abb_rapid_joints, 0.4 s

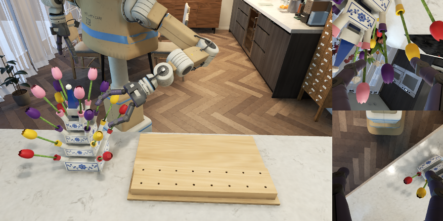R joints 116 -16 -89 87 -84 25 104, 282 37 340, 0 0 -100, 0 100 0, 126, tips 0 -74 146, 0 74 147. L joints -42 48 46 120 -42 4 -4, 375 451 279, 85 -34 -40, 14 89 -44, 76, tips 0 47 146, 0 -45 147. Torso joints 742. Base. Camera 678 1019 714, -59 -57 -57, -69 73 0
T_ROB_R: MoveAbsJ [116.0,-15.9,-89.5,86.7,-84.4,25.4,104.0], vmax, fine, tool0;
T_ROB_R: g_MoveTo 126.1;
T_ROB_R: Set_thumb [0.0,-74.4,146.1];
T_ROB_R: Set_index [0.0,73.6,146.7];
T_ROB_L: MoveAbsJ [-41.9,48.4,46.3,119.7,-41.9,4.2,-3.8], vmax, fine, tool0;
T_ROB_L: g_MoveTo 75.5;
T_ROB_L: Set_thumb [0.0,47.1,146.5];
T_ROB_L: Set_index [0.0,-45.0,147.1];
Set_torso [742.2];
Set_base [0.0,0.0,0.0];

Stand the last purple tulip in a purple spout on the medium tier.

T_ROB_R: MoveAbsJ [116.0,-15.9,-89.6,86.6,-84.3,25.3,103.8], vmax, fine, tool0;
T_ROB_L: MoveAbsJ [-50.3,42.2,65.7,111.6,-55.1,20.6,-11.5], vmax, fine, tool0;
T_ROB_L: g_MoveTo 79.6;
T_ROB_L: Set_thumb [0.0,48.6,146.4];
T_ROB_L: Set_index [0.0,-47.6,146.9];
Set_base [-0.1,0.0,0.0];
